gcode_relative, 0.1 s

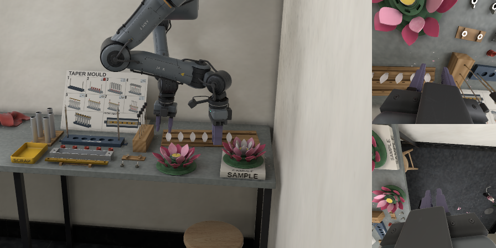R 142 -250 242, 0 0 -100, 0 -100 0, 15. L -8 206 112, -7 9 -99, -97 25 9, 42. Base. Camera -158 -1797 898, 11 93 -36, 99 -12 1

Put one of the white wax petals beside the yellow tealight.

T2 G91 G1 X4.0 Y13.8 Z0.4 A1.1 B1.1 C9.2 S42.2
